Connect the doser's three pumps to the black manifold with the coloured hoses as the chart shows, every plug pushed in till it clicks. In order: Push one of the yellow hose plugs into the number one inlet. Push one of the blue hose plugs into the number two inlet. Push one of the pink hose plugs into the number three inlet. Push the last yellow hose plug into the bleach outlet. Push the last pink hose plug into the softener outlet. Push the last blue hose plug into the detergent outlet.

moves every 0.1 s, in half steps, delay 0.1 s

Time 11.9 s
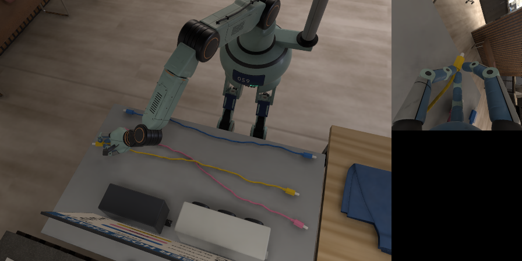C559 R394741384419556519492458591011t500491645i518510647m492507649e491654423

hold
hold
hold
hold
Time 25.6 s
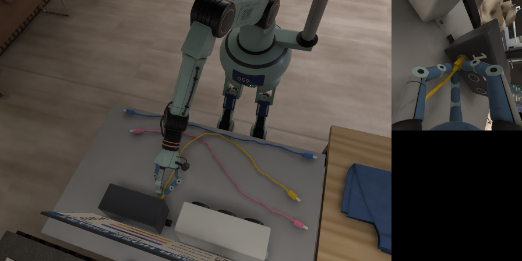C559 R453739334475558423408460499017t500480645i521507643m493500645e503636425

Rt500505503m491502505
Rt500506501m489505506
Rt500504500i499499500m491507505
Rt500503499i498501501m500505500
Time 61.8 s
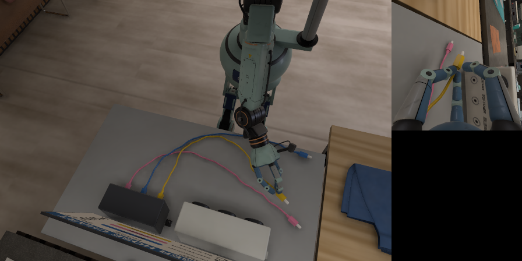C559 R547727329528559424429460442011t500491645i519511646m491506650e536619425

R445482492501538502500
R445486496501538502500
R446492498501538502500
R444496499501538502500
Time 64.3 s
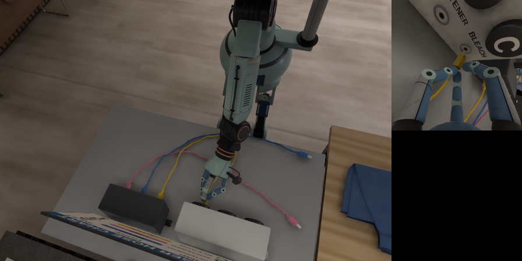C559 R493738328461566436409461515010t500493644i519511646m491506650e529628419

R498500488
R497500490
R499500494
hold
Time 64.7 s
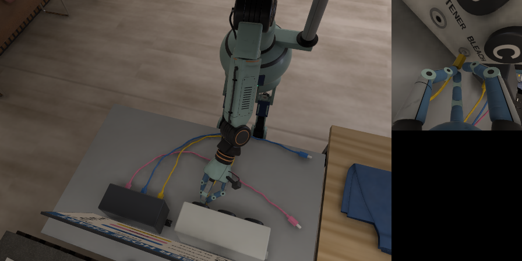C559 R492738325460568438409461515010t500493644i519511646m491506650e529629418

R499500498
hold
hold
R496498493502502499500
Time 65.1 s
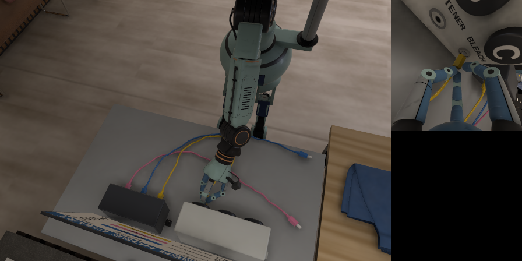C559 R492738325460568438409461515010t500493644i519511646m491506650e529629418

R496498489503504498500
R498500488503502498500
R497500486
hold
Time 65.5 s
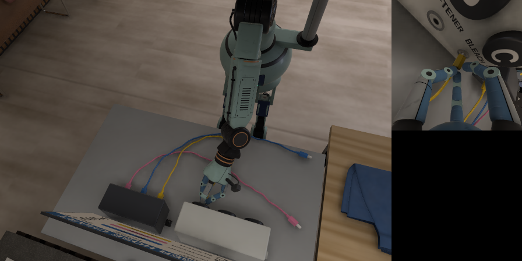C559 R492737324460569440409462516010t500493644i519511646m491506650e530630417

hold
Rt500498504
Rt500498506
Rt500501505
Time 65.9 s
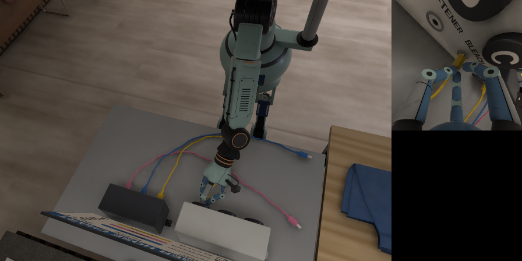C559 R492737323460570440409462516010t500491647i519511646m493504650e529630417

Rt500501503m506493496
Rt500502500
Rt500503496
Rt500491501m492504501
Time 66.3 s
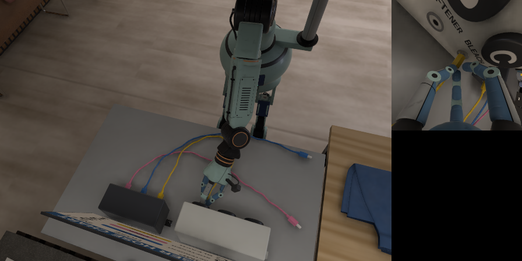C559 R492737323460570440409462516007t500491650i519511646m495502648e530630417

Rt500485501
Rt500479503m491505501
Rt500484502m497502500
Rt500502499m499501499
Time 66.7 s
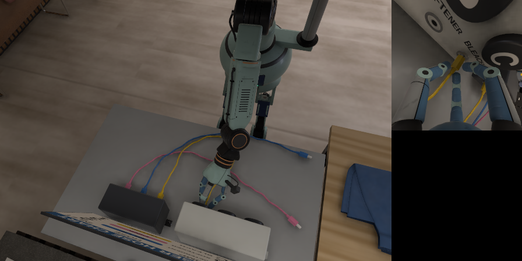C559 R491738322460570440409462516024t500474651i519511646m488506649e529631417

Rt500511497
Rt500512496m499501498
Rt500507497
Rm499501499
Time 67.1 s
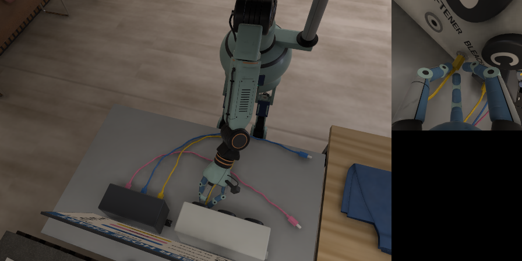C559 R491737323460569440409462516020t500481649i519511646m488506648e529631417

hold
hold
R498500501497494502500
R498502501494490501500
R498502501492488502500
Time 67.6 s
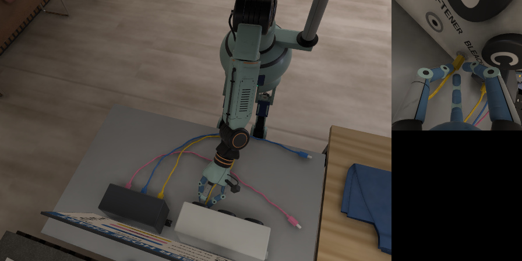C559 R491737323461569439409461515019t500484647i519511646m487507647e529630417

R499502503492488502500t500501499
R499502503494488501500
R499504503494486501500t500501498
R500504500492486502500
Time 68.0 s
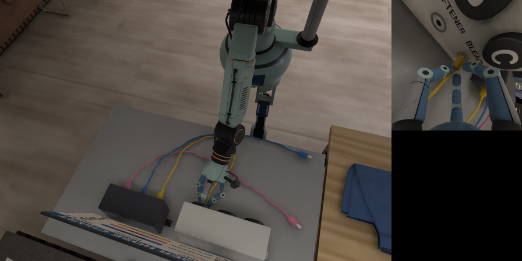C559 R491738323467564431408461508018t500485647i519511646m487507647e527630418

R500504500492488502500
R499502503492488502500t500500501
R499502503494488501500
R500506500496492500500t500499502
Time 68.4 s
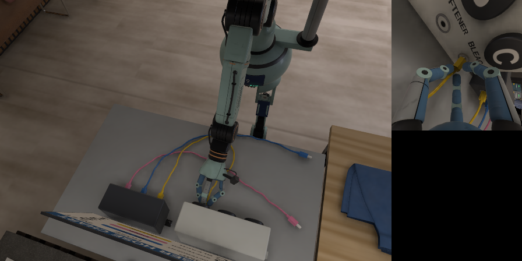C559 R491738323472560425409459501018t500485646i519511646m487507647e524631418

R500508500
R500506500
Rt500500499
hold
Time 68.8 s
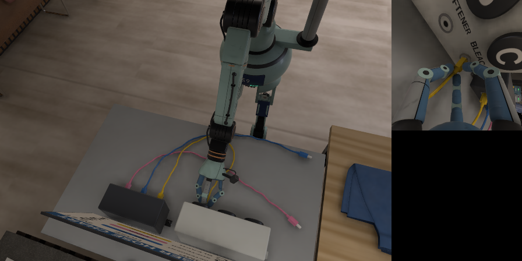C559 R491740323474558423409459500019t500484647i519511646m487507647e523632418

hold
Rt500508500i493496500m506497500
hold
Rt500508500i494497500
Rt500509499i494497500m506496499
Rt500512496i492495498m509494496
